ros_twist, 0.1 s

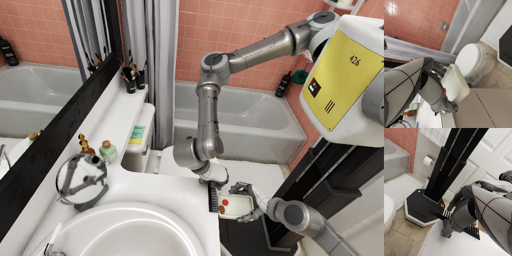R 405 111 5, 0 -9 -100, -100 0 0, 13, tips 16 30 122, 18 71 124, 7 48 70, -11 46 62. L 310 190 -1, 53 0 -85, -5 100 -3, 82, tips 11 -5 134, 25 -103 137, 7 -104 136, -11 -100 131. Camera 540 532 660, -5 -74 -67, -99 -4 11

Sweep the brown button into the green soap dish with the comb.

right_twist: {linear: {x: -0.051, y: 0.001, z: -0.001}, angular: {x: 0.00, y: 0.00, z: 0.00}}
right_gripper: {position: 0.000}
right_thumb: {thumb_x: 0.000, thumb_y: 0.000, thumb_z: 0.000}
right_index: {index_x: 0.000, index_y: 0.000, index_z: 0.000}
right_middle: {middle_x: 0.000, middle_y: 0.000, middle_z: 0.000}
right_ring: {ring_x: 0.000, ring_y: 0.000, ring_z: 0.000}
left_twist: {linear: {x: 0.000, y: 0.000, z: 0.000}, angular: {x: 0.00, y: 0.00, z: 0.00}}
left_gripper: {position: 0.067}
left_thumb: {thumb_x: 0.000, thumb_y: 0.000, thumb_z: 0.000}
left_index: {index_x: 0.000, index_y: 0.000, index_z: 0.000}
left_middle: {middle_x: 0.000, middle_y: 0.000, middle_z: 0.000}
left_ring: {ring_x: 0.000, ring_y: 0.000, ring_z: 0.000}
